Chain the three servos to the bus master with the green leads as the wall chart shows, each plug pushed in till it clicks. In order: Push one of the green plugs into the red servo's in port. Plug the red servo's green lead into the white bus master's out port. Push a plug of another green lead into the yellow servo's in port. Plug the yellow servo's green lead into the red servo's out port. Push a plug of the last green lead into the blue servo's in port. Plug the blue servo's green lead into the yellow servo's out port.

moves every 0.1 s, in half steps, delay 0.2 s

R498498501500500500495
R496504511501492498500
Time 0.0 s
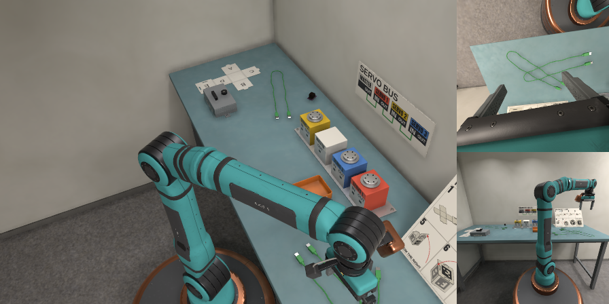C544 R542730362500600500456500590110

R496516528501482496487
R493536556504464495500
R491554583504446493491
R489570603507432492500
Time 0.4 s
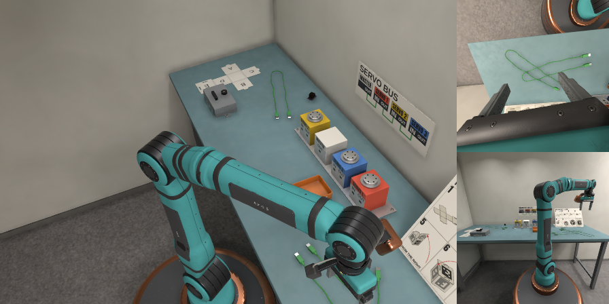C544 R542732364501600500451500587096

R488576615509424490490
R488578620511422491500
R488580622511422493490
R488580622512422493500
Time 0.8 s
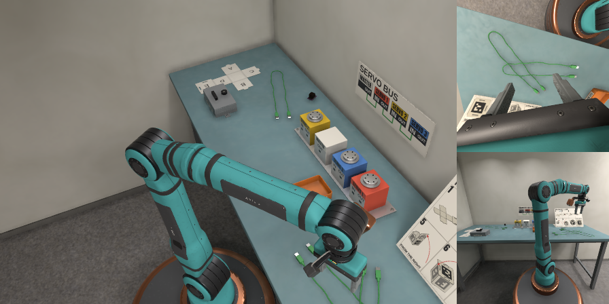C544 R541743380504600505423500564077

R486580621514420496490
R486580621514420496500
R486582621513420498491
R484582621515422500500
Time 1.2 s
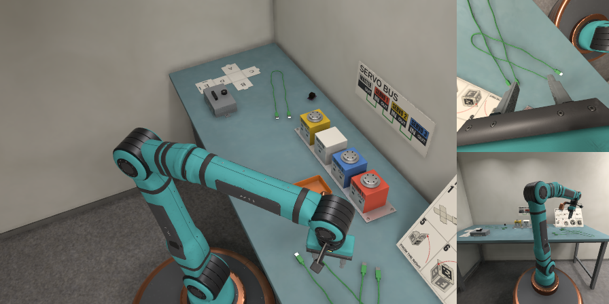C544 R539756399503599512403500525057

R483582618514422502493
R484588612514426502500
R485594604511432504496
R487596590510444503500
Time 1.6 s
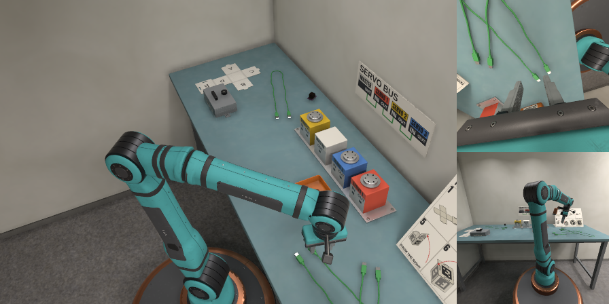C544 R537770418496598519402500481041

R488590574508456502500
R492574554508470502500
R493554536506480502500
R496532520
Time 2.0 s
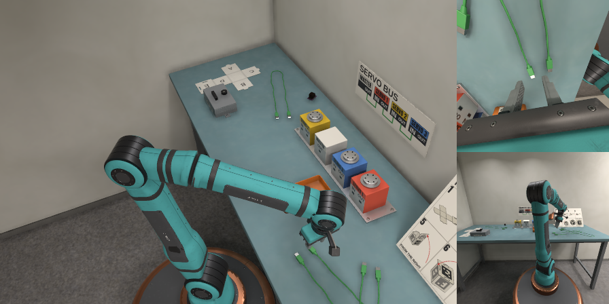C544 R535785433488597521413500452037

R497516510
hold
hold
hold
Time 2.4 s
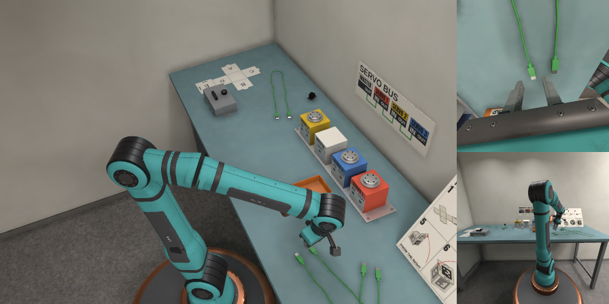C544 R534791436486597522416500446037

hold
hold
hold
R498496499
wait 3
R498500499
R496516501
R496532501
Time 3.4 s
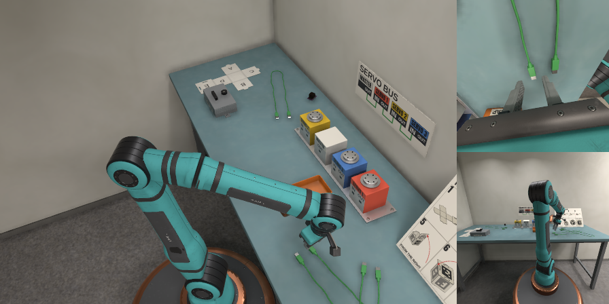C544 R534791436486597522416500446037

R496546501
R498546499500498500500
R498538499
R498528499
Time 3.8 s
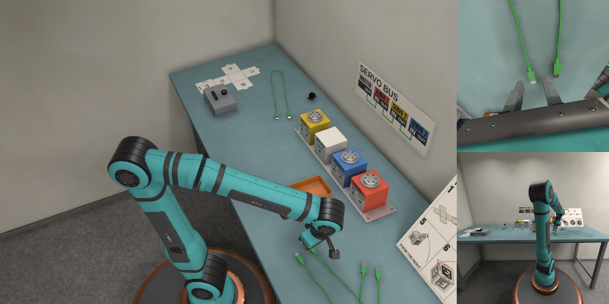C544 R534796436486597522416500446037

R498516499
hold
hold
hold
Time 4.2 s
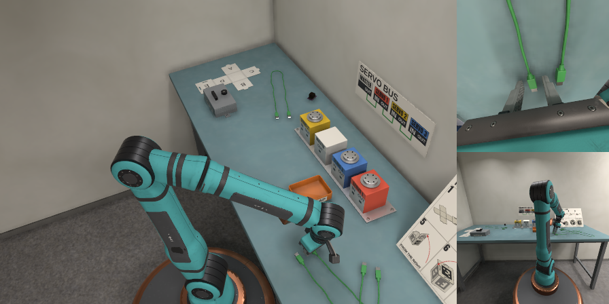C544 R534801436486597522416500445037

R498498499500500500463
hold
hold
hold
hold
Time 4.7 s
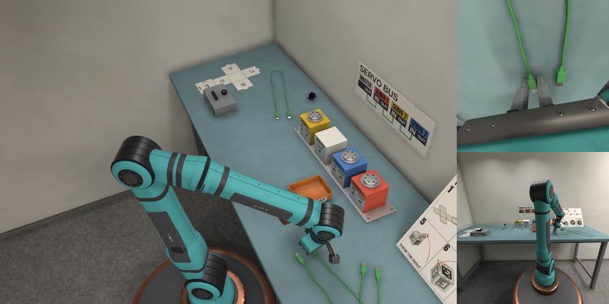C544 R534801436486597522416500445014

hold
R501482504500506500500
R505464512500512500500
R513434527500528500500
R521414542500544500500
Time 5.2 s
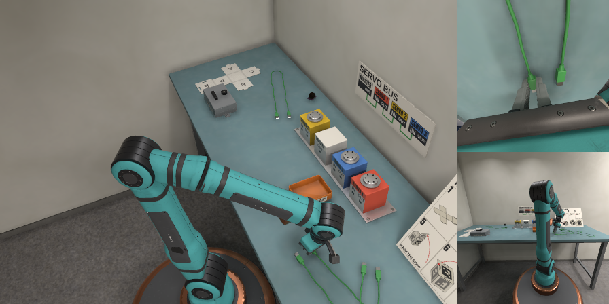C544 R534800437486596522415500447014

R529414557500562500500
R534430567501574498500
R538452572501580498500
R540468575501584498500
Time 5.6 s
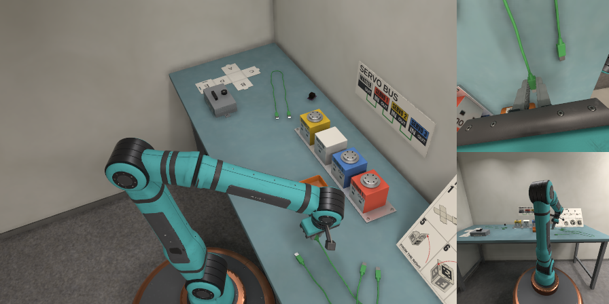C544 R538788443491597524405499469014

R540480575502584499500
R540488575502584499500
R540492573502584499500
R540494573501584498500
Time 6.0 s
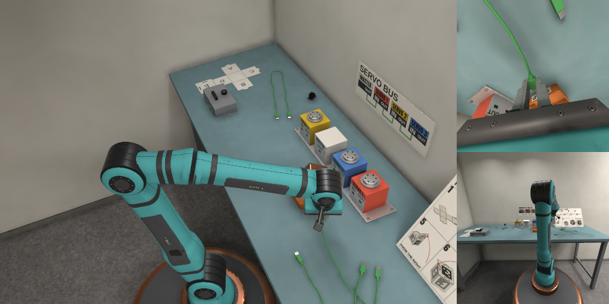C544 R544783455503597525401499515014

R541496571501584498500
R543500570501582498500
R548506569501582496500
R553516566501580498500
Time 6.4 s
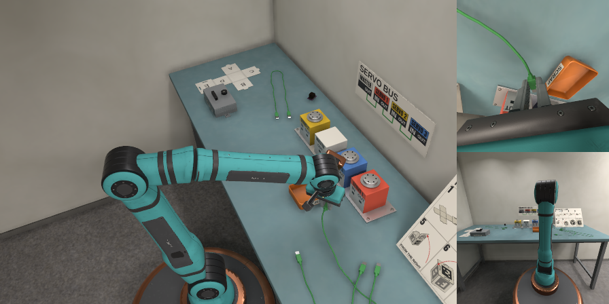C544 R551782467514597520419500558014

R555528559501572498500
R556538549501560498500
R546538533501542498500
R534530519501526498500
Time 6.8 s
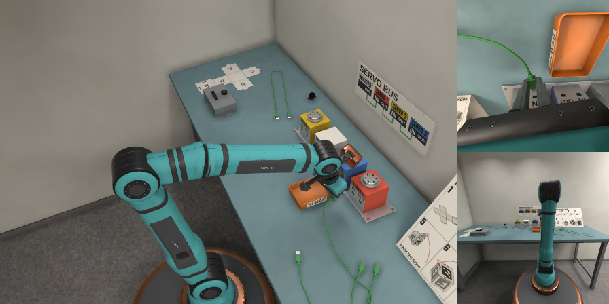C544 R560785477522597512450500587014

R519518508
hold
hold
hold
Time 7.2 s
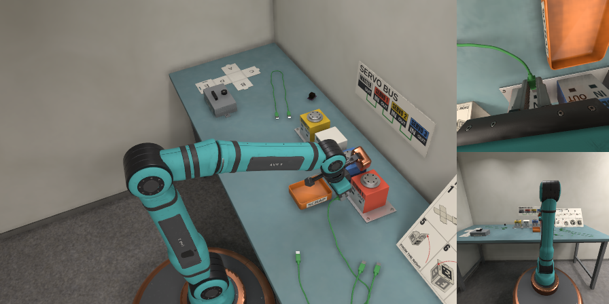C544 R565790480524597509464500593014

hold
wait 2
R510496503500502500500
R517496505
R522496509
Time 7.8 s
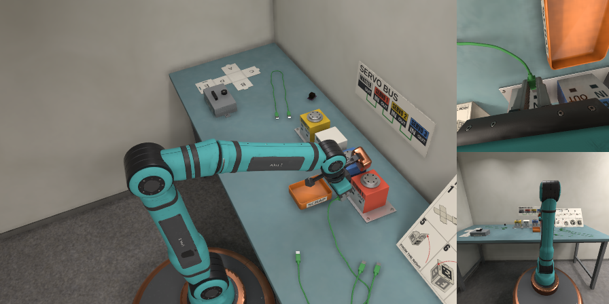C544 R565790480524597509464500593014

R520496508
R515496507
R513498504
R513498504
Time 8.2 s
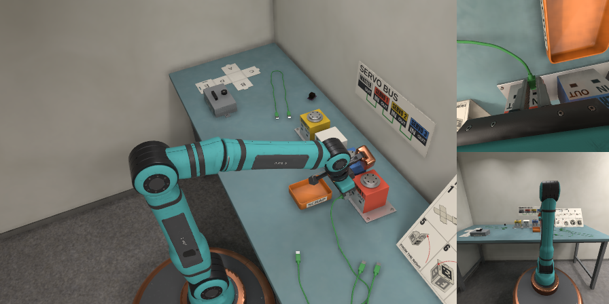C544 R569790482524597509465500594014

R515498505
R515498507
R517496507
R515496507
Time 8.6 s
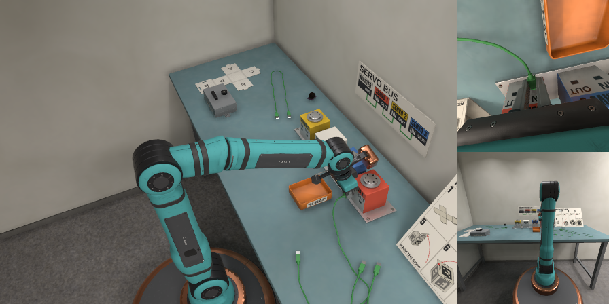C544 R571790482524597509465500594014

R515496507
hold
hold
R500496500
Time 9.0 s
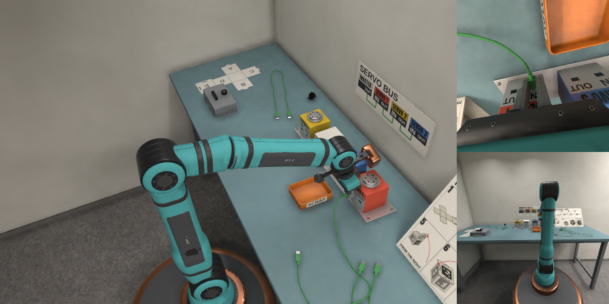C544 R573790483523597508465500594014

R496496499
hold
hold
hold
R496496499500500500522
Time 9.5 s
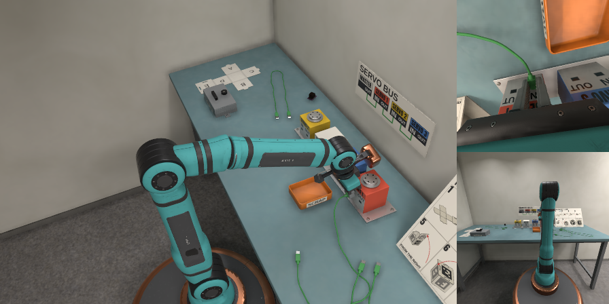C544 R573790483524597509465500594014

hold
hold
hold
hold
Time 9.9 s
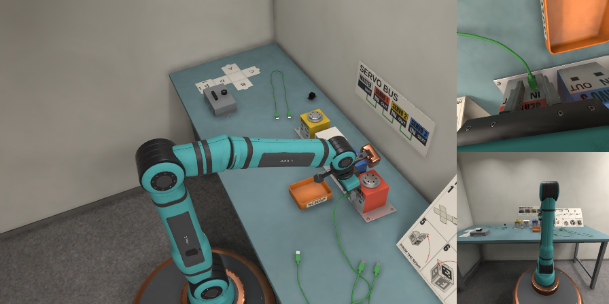C544 R573790483524597509465500594036

hold
R490486497
R478474491500496500500
R455456476500488500500
R434448455500476500500
R417454431500462500500
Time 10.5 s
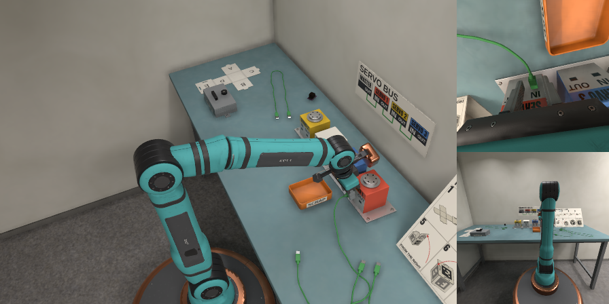C544 R571788482524597509464500593036

R408468411500448500500
R405484402500440500500
R406494396500436500500
R407496394500434500500
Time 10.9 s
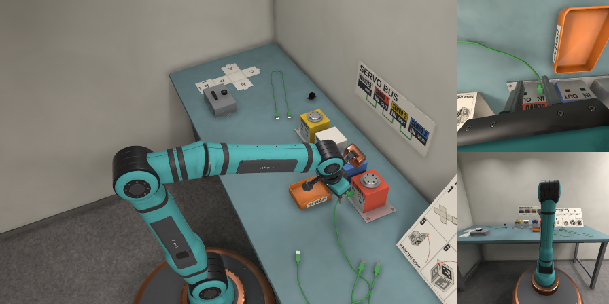C544 R559781471522597514445500584036

R407498394500432500500
R405498393500432500500
R406502392500434500500
R407514394499436502500
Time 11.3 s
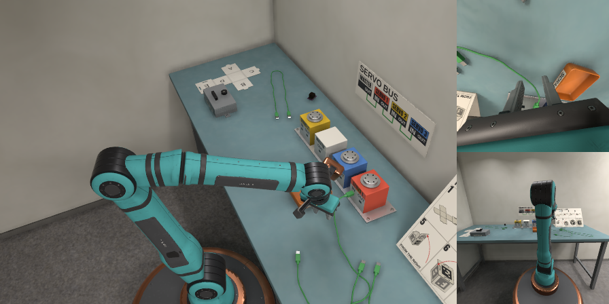C544 R544781455516596521419500558036

R412526398498440501500
R424540412498450501500
R438548429498462501500
R456546451498476501500
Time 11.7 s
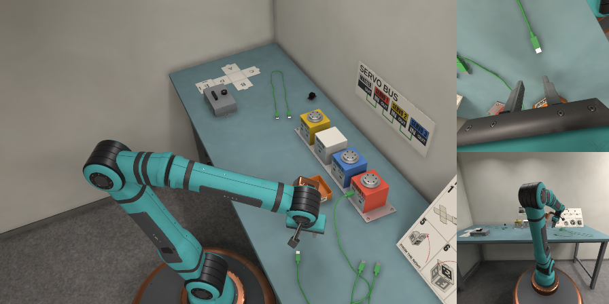C544 R529783438508596526403501526036

R472538468499486504500
R484522483
hold
R497502495
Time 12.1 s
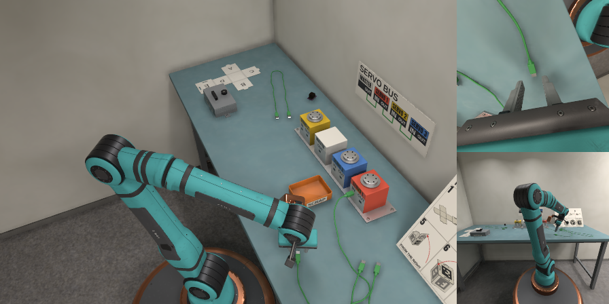C544 R522790430504596526401501512036

hold
hold
hold
R500516500
R500532500
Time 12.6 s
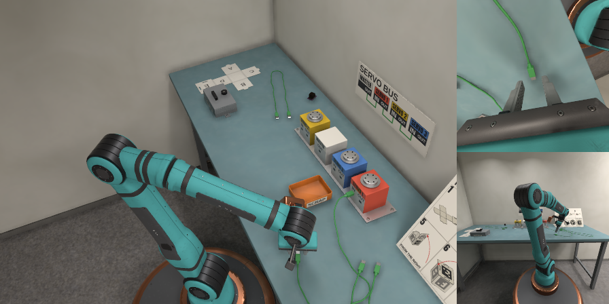C544 R522791429503597526401500512036

R500546500
R498546499
R498538499
R498526499
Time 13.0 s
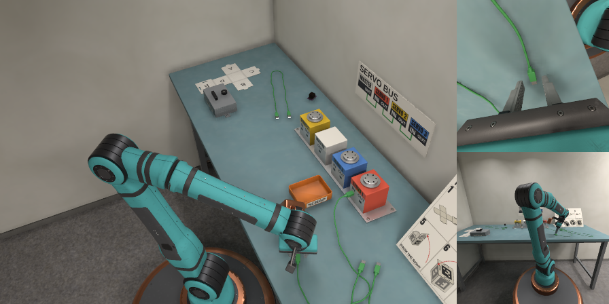C544 R522796429503597526401500512036

R499514498
R498508499
hold
hold
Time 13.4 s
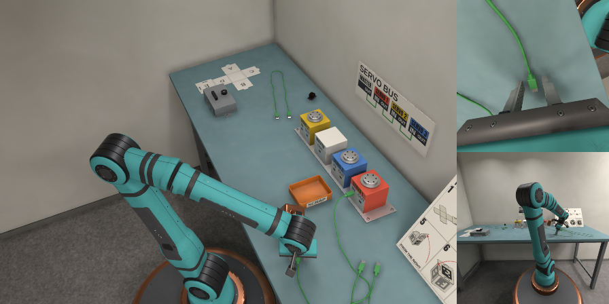C544 R522801429503597526401500512036

hold
R498498499499500498464
hold
hold
R498498499500500500500
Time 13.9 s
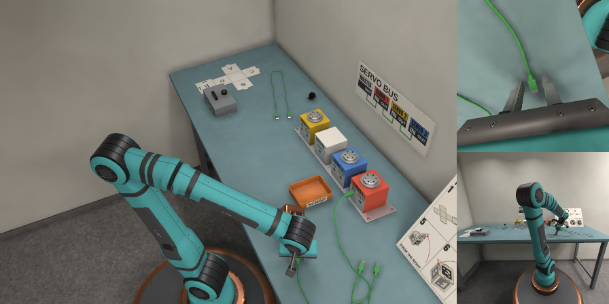C544 R522801429503597526401500512032

hold
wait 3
R501480502500502500500
R501462511500506500500
R503430530500514500500
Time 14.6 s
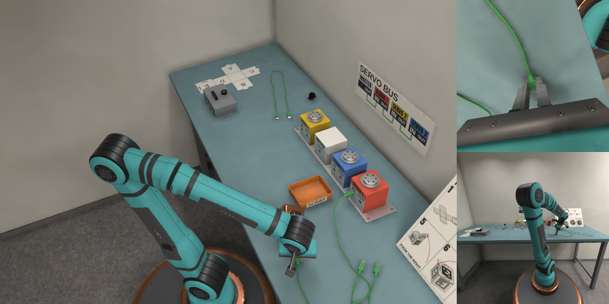C544 R522801429503597525401500512014

R505410552500524500500
R512408585500532500500
R514426611502536499500
R517452629502538499500
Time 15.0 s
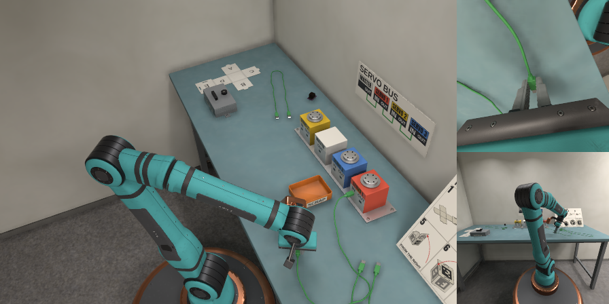C544 R523793433505597525402500518014

R517474635502536499500
R519488636502536499500
R519494636502536499500
R520496638504536499500
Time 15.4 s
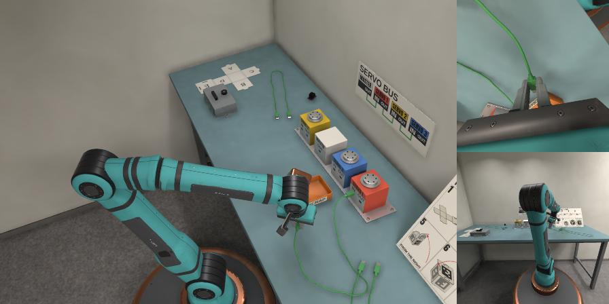C544 R525783452509597522407500538014

R520496640504536499500
R519496644504536499500
R520496646502538499500
R519494648502538499500
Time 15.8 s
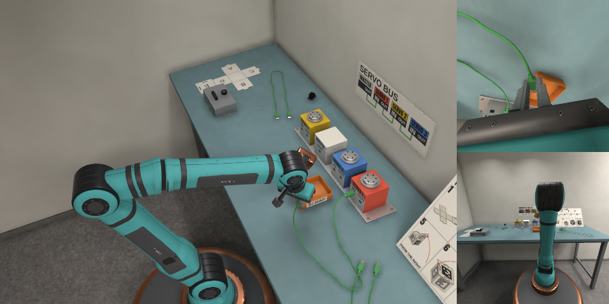C544 R529783473514597520417500556014

R521496651502538499500
R521496651502538499500
R519496650502538499500
R523500649502540499500
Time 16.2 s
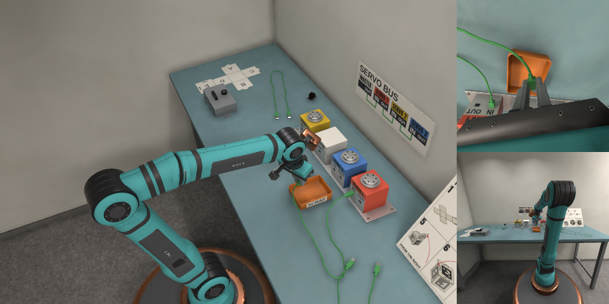C544 R532782497519597517430501572014

R529508645502540501500
R538524629502538501500
R549540601502534501500
R548546567501526498500
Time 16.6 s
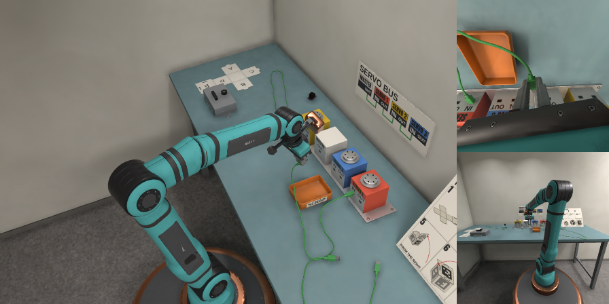C544 R536782520522597513448501585014

R539540537501518498500
R526526518501510498500
R513512506
hold
